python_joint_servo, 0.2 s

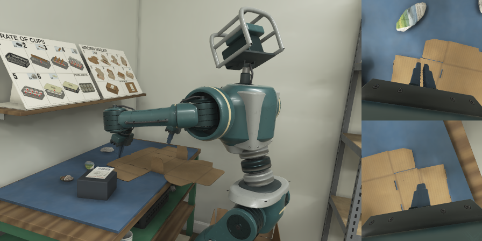R joints 53 29 -45 73 -133 84 16, 616 -234 73, 31 6 -95, 18 -98 0, 0. L joints 80 33 -92 82 -112 74 64, 578 176 82, 27 5 -96, 19 -98 0, 8. Torso joints 362. Base. Camera -435 928 518, 63 -75 -19, -76 -65 6
right.servo_j([0.932, 0.509, -0.780, 1.277, -2.322, 1.464, 0.285])
right.gripper.move(0.000)
left.servo_j([1.395, 0.572, -1.604, 1.436, -1.952, 1.299, 1.119])
left.gripper.move(0.008)
torso.move(0.362)
base.move(0.000, 0.000, 0.000)

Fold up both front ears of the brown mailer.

right.servo_j([1.041, 0.393, -0.802, 0.983, -2.334, 1.359, 0.167])
right.gripper.move(0.003)
left.servo_j([1.376, 0.567, -1.607, 1.360, -1.981, 1.237, 1.065])
left.gripper.move(0.000)
